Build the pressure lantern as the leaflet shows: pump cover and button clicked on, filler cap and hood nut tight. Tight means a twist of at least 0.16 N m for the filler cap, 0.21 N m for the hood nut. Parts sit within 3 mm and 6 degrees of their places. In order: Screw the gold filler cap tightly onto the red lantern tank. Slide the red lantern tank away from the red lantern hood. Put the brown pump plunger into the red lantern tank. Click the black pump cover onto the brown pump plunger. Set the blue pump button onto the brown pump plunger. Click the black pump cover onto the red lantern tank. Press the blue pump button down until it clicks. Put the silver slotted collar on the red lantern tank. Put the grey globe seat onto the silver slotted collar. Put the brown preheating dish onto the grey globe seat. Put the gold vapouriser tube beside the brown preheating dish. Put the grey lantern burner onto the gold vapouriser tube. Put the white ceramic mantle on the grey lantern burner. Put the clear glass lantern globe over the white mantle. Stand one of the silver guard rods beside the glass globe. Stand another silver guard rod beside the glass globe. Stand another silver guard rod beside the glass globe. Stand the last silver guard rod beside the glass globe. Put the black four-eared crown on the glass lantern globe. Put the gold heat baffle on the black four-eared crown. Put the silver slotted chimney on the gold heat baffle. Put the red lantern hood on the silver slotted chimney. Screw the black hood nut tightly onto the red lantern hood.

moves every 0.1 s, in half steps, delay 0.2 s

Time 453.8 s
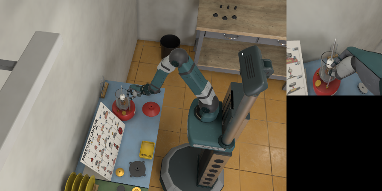C555 R473882515453586479449494586005t515533624i515562626m507543572e542758489

R503476501
R511478499
R526484498500502500500
R532490497
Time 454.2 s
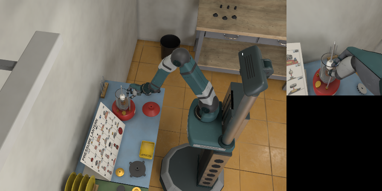C555 R473878515453586479449493586005t515533624i515562626m507543574e545756488

R528494497500502500500
R517498498500502500500
R507500501
hold
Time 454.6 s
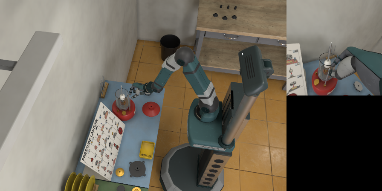C555 R478876515453586480450493587005t515533624i515562626m507543574e549753486

hold
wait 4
R489502501
R479504503500498500500
R477510503
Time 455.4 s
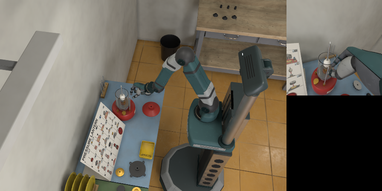C555 R479876515453586480451493587005t515533624i515562626m507543574e549753486

R483514502
R491520500
R496520502500500500500
R500518500
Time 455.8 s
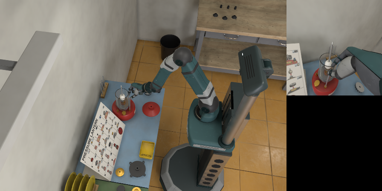C555 R475878515453586479450494586005t515533624i515562626m507543574e546755487

R500514500
R500510500
R500504500
hold
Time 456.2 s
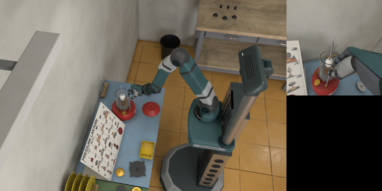C555 R475881515453586479450494586005t515533624i515562626m507543574e543757489

hold
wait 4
Rt500505500i501494500
hold
Rt500505500i501493500
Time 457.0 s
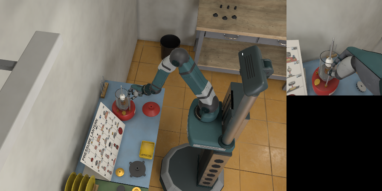C555 R475882515453586479450494586005t515533624i515562626m507543574e543757489

Rt500505500i501493500
Rt500505500
Rt500504498i500495498
Rm500500498
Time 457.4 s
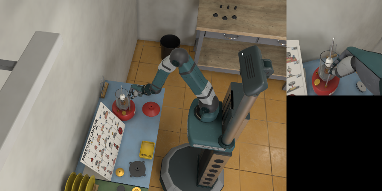C555 R475882515453586479450494586000t515537625i516555626m507543574e543757489

Ri501496498m500500497
Rm500500497
Rt501504499m500500497
hold
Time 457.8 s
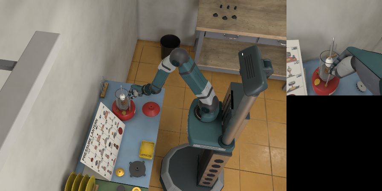C555 R475882515453586479450494586000t515537624i516554626m507544571e543757489

hold
hold
hold
hold
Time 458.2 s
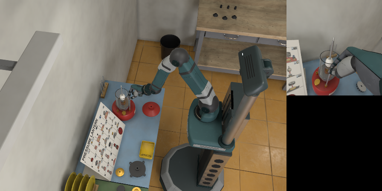C555 R475882515453586479450494586000t515537624i517555626m507544569e543757489

R496500500
R491500500
R487500500500498500500
R486500498
R487500500
R489500501
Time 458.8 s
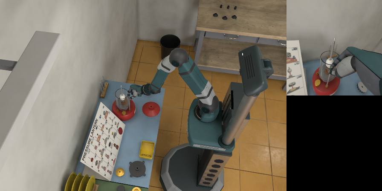C555 R473882515453586479450494586000t515537624i517555626m507544569e542758489

R498500501
R504500500
R509500500
R509500500
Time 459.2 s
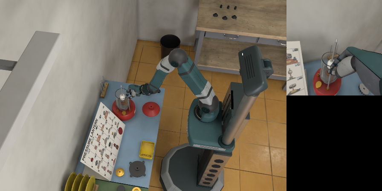C555 R471882515454586479449494586000t515537624i517555626m507544569e542758489

hold
hold
hold
hold
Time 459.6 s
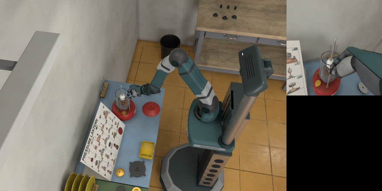C555 R473882515453586479449494586000t515537624i517555626m507544569e542758489

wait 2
Rt500502500i500498500
Rt501500500i500499500
Rt500498500i500502500
Rt500497500
Rt500498500
Rt500499500i500502500
Rt500501500i499502500m500500502
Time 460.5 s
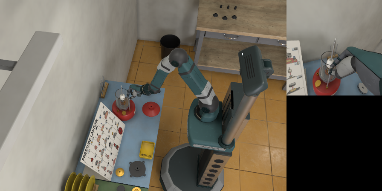C555 R473882515453586479449494586000t515535624i517556626m507544569e542758489

Rt500501500
Rm500500502
Rm500500502
Rm500500502
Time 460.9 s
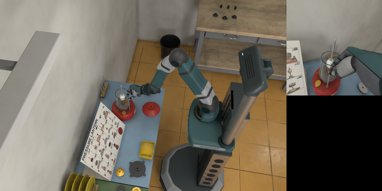C555 R473882515453586479449494586001t515535624i516558626m507543571e542758489

Rm500500502
Rm500500502
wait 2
Rt500497500i500503500
R501498502
hold
R500496500
R500492500
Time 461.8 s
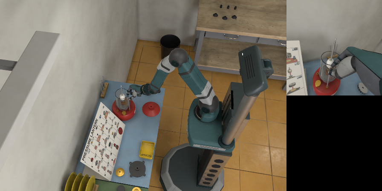C555 R473882515453586479449494586003t515534624i516560626m507543574e542758489

R500484500
R502478499
R506476499
R517480498500502500500
